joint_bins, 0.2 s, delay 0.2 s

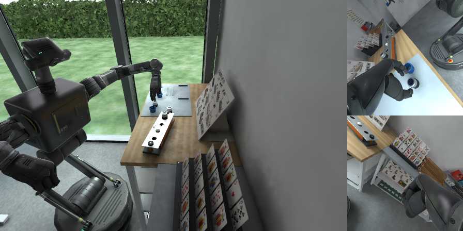R joints 121 93 -78 137 -82 80 -152, 343 -306 167, 0 0 -100, 94 33 0, 0, tips 21 44 80, 17 48 125, 6 43 74, -10 40 66, -22 39 59. L joints 131 100 -108 95 122 -94 -74, 331 491 80, 0 0 -100, -27 96 0, 46, tips 15 -16 124, 24 -77 126, 6 -77 125, -10 -40 66, -21 -39 59. Torso joints 182. Base. Camera 837 -506 654, -29 78 -55, 94 33 -3

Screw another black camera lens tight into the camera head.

128 128 128 128 128 128 128 0 128 128 128 128 128 128 128 128 128 128 128 128 128 128 128 125 129 124 130 127 134 125 124 128 128 128 128 128 128 128 128 128 128 128 128 128 128 128 128 128 128 128
